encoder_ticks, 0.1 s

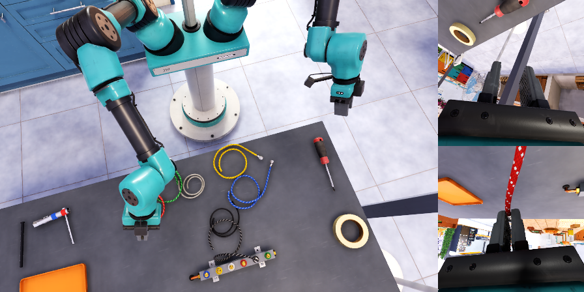R joints -3 48 77 -65 41 54, 853 -311 1006, 50 -30 -81, 23 95 -22, 6. L joints 3 19 115 -66 25 93, 645 369 1060, 51 13 -85, -63 73 -27, 30. Camera 906 -84 1769, -32 6 -95, 25 97 -2
2013,2595,2922,1309,2510,2658,6,2080,2267,3357,1296,2333,3103,30

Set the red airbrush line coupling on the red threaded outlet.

1998,2518,2998,1253,2489,2555,0,2080,2267,3357,1295,2333,3105,30
